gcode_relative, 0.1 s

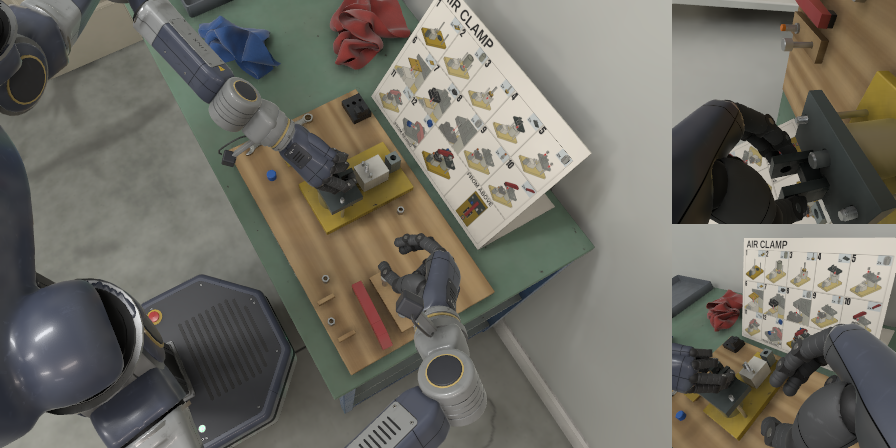R 454 -222 272, -25 73 -64, 95 32 0, 26, tips 15 26 124, 24 67 125, 7 67 125, -10 40 66, -21 39 60. L 489 9 133, 70 -1 -72, 1 100 0, 29, tips 15 -26 124, 24 -70 125, 7 -70 125, -11 -43 56, -22 -42 51. Base. Camera 267 -411 1049, 16 33 -93, 88 -48 -2

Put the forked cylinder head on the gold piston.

T2 G91 G1 X0.0 Y0.0 Z0.0 A0.0 B0.0 C0.0 S25.4
T2 M100 (thumb) -1.0 11.1 3.0
T2 M100 (index) 0.5 -7.1 1.5
T2 M100 (middle) 0.5 -6.5 2.0
